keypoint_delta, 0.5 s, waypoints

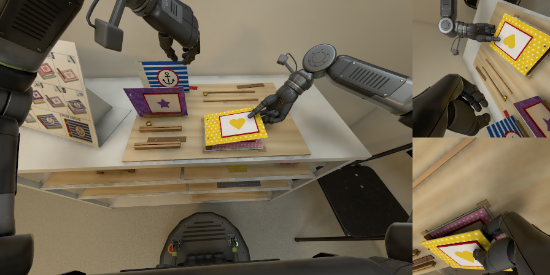R 154 341 320, -88 26 -39, 27 96 4, 0, tips 15 38 123, 25 51 125, 7 51 126, -10 43 56, -22 42 51. L -67 176 372, -18 82 54, -98 -16 -9, 9, tips 15 -35 124, 21 -59 126, 4 -59 125, -12 -60 122, -28 -62 109. Base. Head -3 47. Camera 1271, 1 82 57, 100 -1 0

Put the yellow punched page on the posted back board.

R497500500502511501504511500t502518493i497493497m499489494r500499500l501499501 L500500500496499500505501501t500500500i500501499m500500500r500500500l500500500 B500500500
